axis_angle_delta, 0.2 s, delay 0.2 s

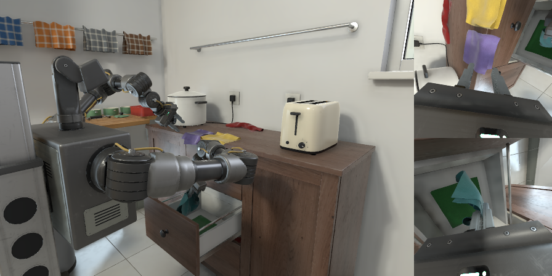R 535 18 553, 4 47 -88, 8 88 47, 3. L 588 124 868, 76 -7 -65, -64 6 -76, 40. Base. Camera -224 -755 1080, 74 64 -23, 65 -76 -1

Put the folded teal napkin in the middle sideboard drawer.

right position: 1.5 5.2 -3.0; rotation: -0.01 0.02 -1.00 0.5; gripper: 0.0
left position: 0.0 0.1 -0.1
base: 0.0 0.0 0.0
